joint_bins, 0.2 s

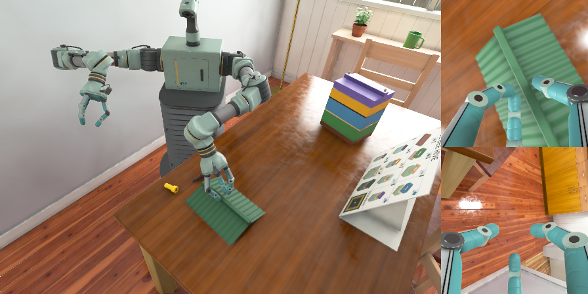R joints 107 70 -85 135 -149 100 -83, 504 -326 202, 76 -7 -64, 28 -87 41, 50, tips 0 -33 146, 28 17 146, -28 17 146. L joints 103 17 -111 69 -136 104 -22, 677 207 76, 32 42 -85, 75 -66 -4, 19, tips 0 36 147, 7 -4 147, -7 -4 147. Torso joints 182. Base. Camera 1248 219 807, -74 -4 -68, -8 100 3

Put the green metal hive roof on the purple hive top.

128 128 128 128 128 128 128 90 128 128 128 128 128 128 128 128 128 123 128 128 126 126 124 130 33 128 128 128 128 128 128 128 128 128 128 128 128 128
